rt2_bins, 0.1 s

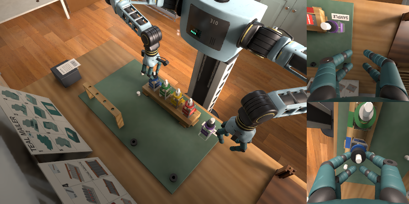R 328 -118 945, 0 0 -100, 98 20 0, 26, tips 18 -20 131, 19 22 131, -19 10 127, -19 -11 128. L 410 363 1025, 0 0 -100, -9 100 0, 24, tips 18 20 131, 19 -20 131, -19 -20 131, -19 20 131. Base. Camera 793 360 1659, -40 -40 -83, -71 70 1

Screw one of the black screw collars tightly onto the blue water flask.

0 126 128 128 127 129 99 229 128 128 128 128 127 127 128 128 128 128 129 127 128 128 128 128 128 128 200 128 128 128 128 128 128 128 128 128 128 128 128 128 128 128
